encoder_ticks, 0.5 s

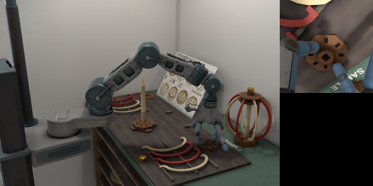R joints 21 11 43 79 0 58 -28, 611 -308 44, 0 0 -100, 100 -8 0, 46, tips 0 -32 158, 124 0 138, 0 33 157, -124 0 138. Torso joints 571. Base. Camera -287 -1317 753, 45 82 -35, 87 -49 -2
2288,2172,2543,2945,2051,2704,1735,46,0,-32,158,124,0,138,0,33,157,-124,0,138,571,0,0,2048

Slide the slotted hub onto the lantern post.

2288,2172,2545,2947,2050,2700,1735,46,0,-33,157,124,0,138,0,33,157,-123,0,139,571,0,0,2048
